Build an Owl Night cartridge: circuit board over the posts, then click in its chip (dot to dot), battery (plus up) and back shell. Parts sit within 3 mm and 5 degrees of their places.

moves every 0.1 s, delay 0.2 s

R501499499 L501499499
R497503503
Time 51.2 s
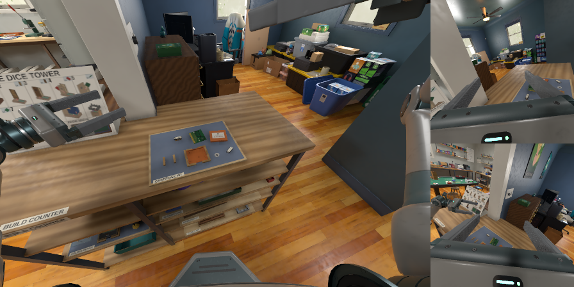C545 R527502332428529562564494577128e629539321 L421554350556507583582511444128e359614245

R493509509499502499494
R485518517498503498500
R480525525497504497496
R474533531496505497500
R471539535496506497495
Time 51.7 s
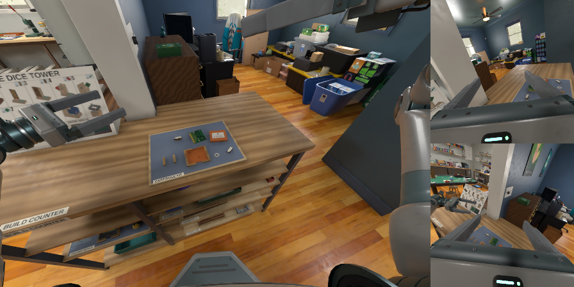C545 R524505336429531563565494576118e627540322 L421554350556507583582511444128e359614245

R469545536495507496500
R468547536495507496496
R468549535495507496500
R469550533495507497495
R470552531495507497500
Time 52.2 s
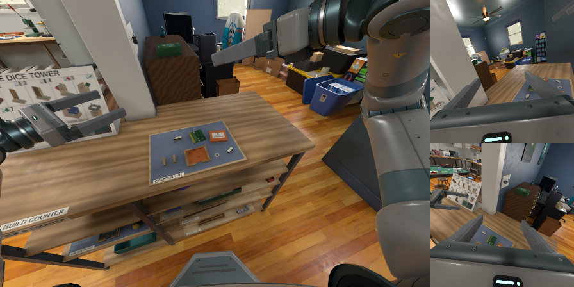C545 R511523350437539567571495570109e616547330 L421554350556507583582511444128e359614245

R471554528494506497495
R472556525494506496500
R473557523494507496497
R475559519494507496500
R476561517495507497500
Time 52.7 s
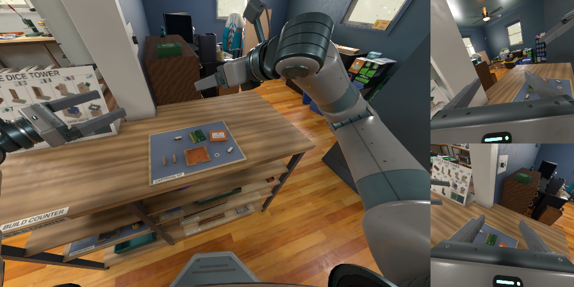C545 R498545363445548568577497564096e603559336 L421554350556507583582511444128e359614244

R478563514494507497500
R480564512494507497500
R482564509494507497500e479534497
R483565507494507498500e481535495
R485563505494506498500
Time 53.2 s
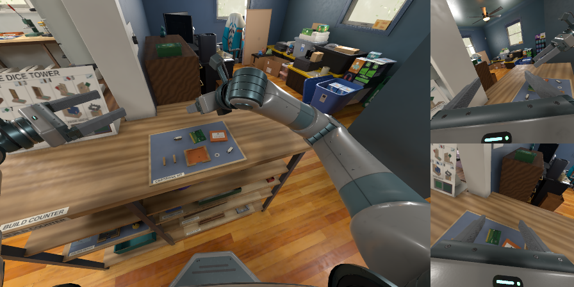C545 R488572370455557569583498556096e591574337 L421554350556507583582511444128e359614244

R487558504495505498500
R490548503496504498500
R492538501497504499500
R495526500
R497517499498502500500
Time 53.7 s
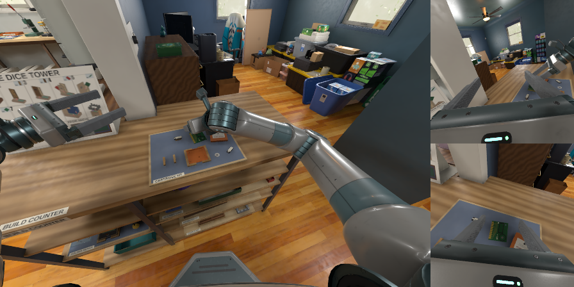C545 R482596373463563568587499549096e584587335 L421554350556507583582511444128e359613245

R499509500
hold
hold
hold
hold
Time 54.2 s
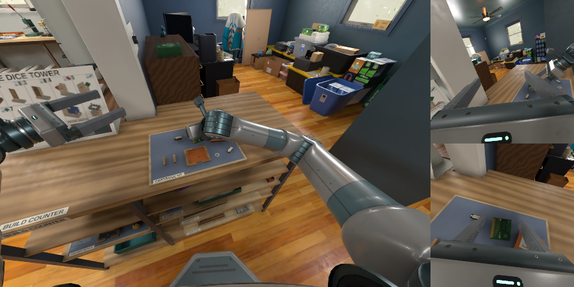C545 R480602373464565567588500547096e582592333 L421554350556507583582511444128e359613245

hold
R502498498
hold
R502498498
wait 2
R502504499500499500480
R503509498501499500477
R503513498
R502513498
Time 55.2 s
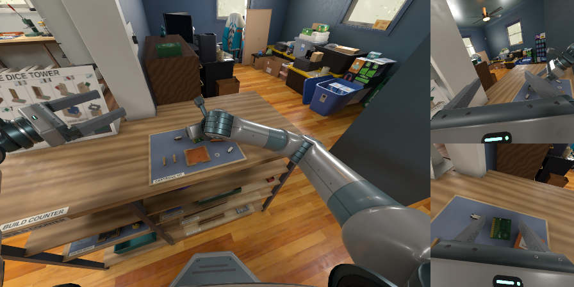C545 R481602372464565567588500547095e582592333 L421554350556507583582511444128e359613245

R501510499
R501507499
hold
hold
hold
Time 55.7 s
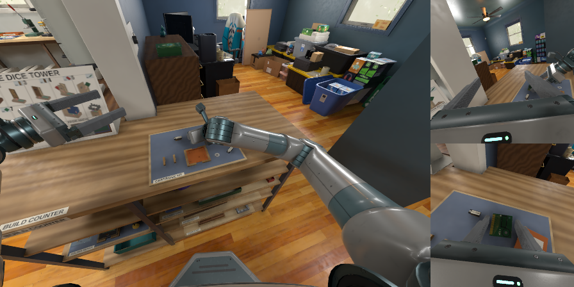C545 R481607372464565567588500547073e584595331 L421554350556507583582511444128e359613245

R501500499
R501500500500500500478
hold
hold
hold
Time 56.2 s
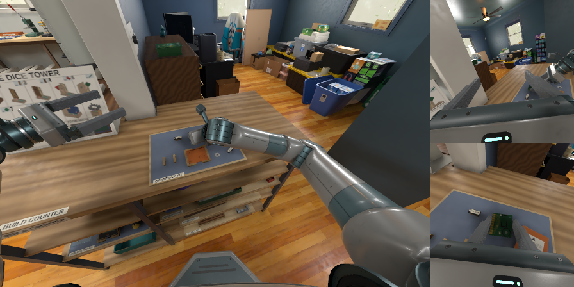C545 R481608372464565567588500547061e584596331 L421554350556507583582511444128e359613245

R501497499
R501486499
R501475498
R500474497500497500500
R500483494499494499500
R501493491499489499500e515490500
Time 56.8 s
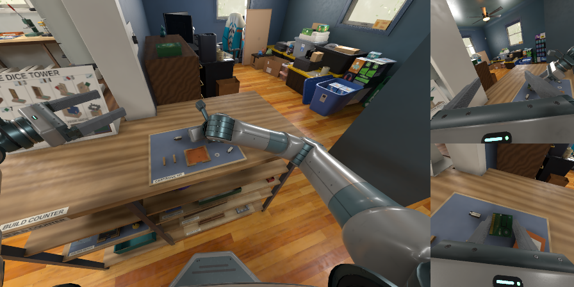C545 R481603372464565567588500548061e584594332 L421554350556507583582511444128e359613245

R501496489498485499500
R501497486498481499500
R501497483497478499500
R501498482498477498500
R501498482498476498500
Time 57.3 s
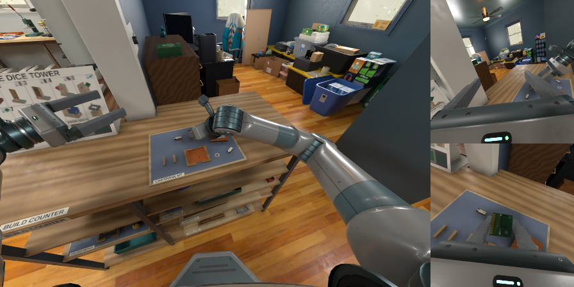C545 R481601368453567558578499563061e589589333 L421554350556507583582511444128e360614244

R500498482498476498500
R501498482498476498500
R501498481498476498500
R501499481498476498500
R501499481499476497500
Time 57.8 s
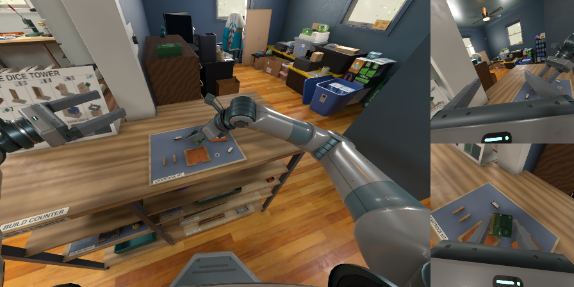C545 R481600361439570537552499585061e600585331 L421554350556507583582511444128e360614244

R501500481499476497500
R501500481499477497500
R502500481499477498500
R502500481499477498500
R502501481500476498500
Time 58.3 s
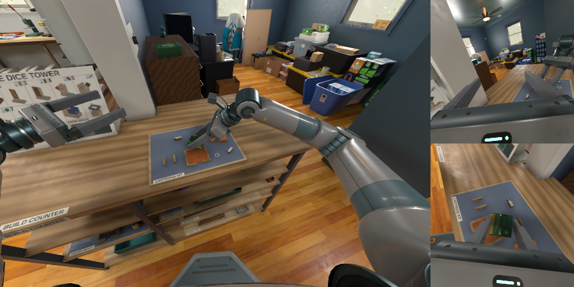C545 R481601354433573514520499598061e604581330 L421554350556507583582511444128e359614244

R502501481500476497500
R502502481500476497500
R502502482500478497500e489492507
R501502484500481497500e490494506
R501501487501485498500
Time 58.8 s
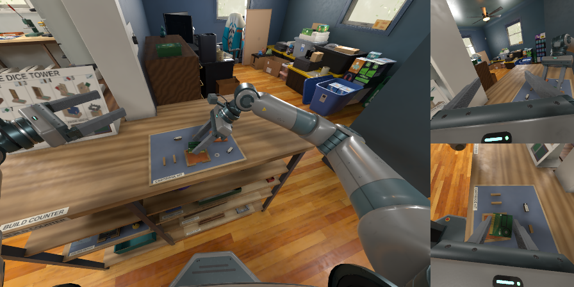C545 R482601346435576491486500599061e603579331 L421554350556507583582511444128e359614244

R501501490501489498500
R502503494501493499500
R502505497
hold
R501503499
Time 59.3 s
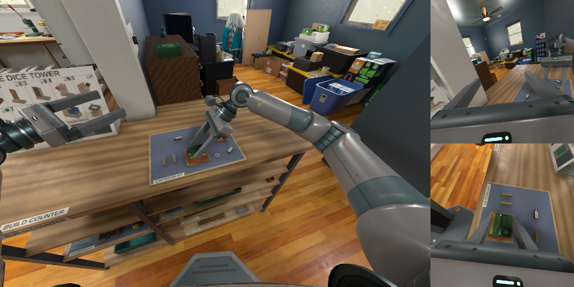C545 R482603342440577480468500595061e600578333 L421554350556507583582511444128e360614244

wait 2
R501499499
hold
R501502499
R500508499
R500511499
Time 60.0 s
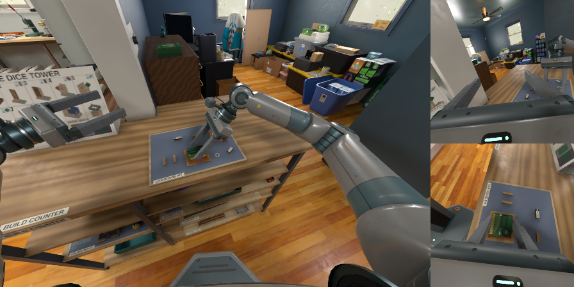C545 R482604342440578480467500595061e600578333 L421554350556507583582511444128e360614244

R500509499
R501505499
hold
R501501499
hold
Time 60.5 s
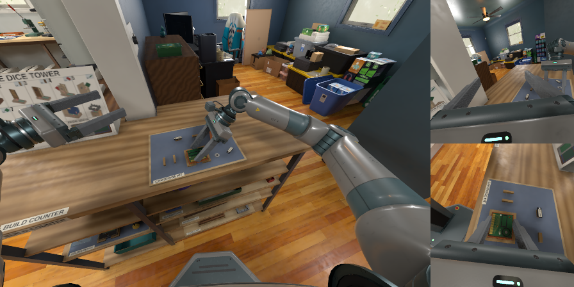C545 R482607342440578480467500595061e600580332 L421554350556507583582511444128e360614244

hold
R501500499
hold
hold
R501500499499500500510
R501500499499500500508
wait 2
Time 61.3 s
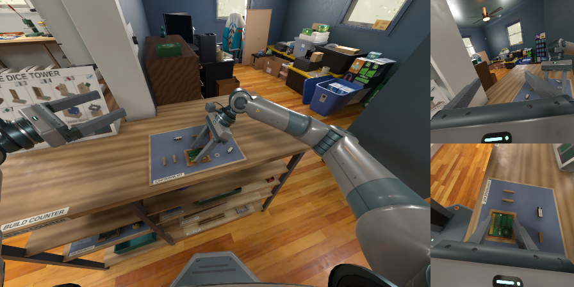C545 R482608342440577480467499595066e600581332 L421554350556507583582511444128e360614244

R501496499 L505500501499500501494
R501490499 L513502506498500501500
R504484501500502500500 L524505513495499503486
R510483503500505501500 L534508519493499504500
R520483507500510501500 L544511522492499505488
